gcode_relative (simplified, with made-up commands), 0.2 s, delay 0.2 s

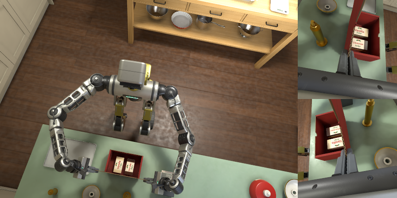R 549 -138 174, 2 71 -71, 100 -4 0, 2. L 563 154 174, -4 -71 -71, -100 5 0, 2. Base. Camera 561 74 1428, -37 2 -93, -13 99 8

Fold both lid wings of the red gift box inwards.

T1 G91 G1 X-6.7 Y0.7 Z0.0 A0.0 B0.0 C-7.4 S4.6
T2 G91 G1 X-5.9 Y-0.7 Z0.0 A0.0 B0.0 C7.0 S4.6
